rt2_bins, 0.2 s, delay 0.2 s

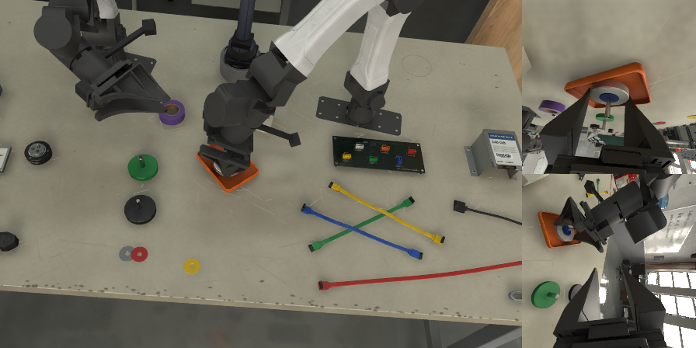R 290 -84 174, 38 86 -34, 16 30 94, 40. L 278 42 18, 11 -46 -88, 98 22 0, 59. Camera 812 151 819, -54 -4 -84, -21 97 9

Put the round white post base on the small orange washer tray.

0 128 128 128 128 128 128 119 128 127 128 127 128 128 4
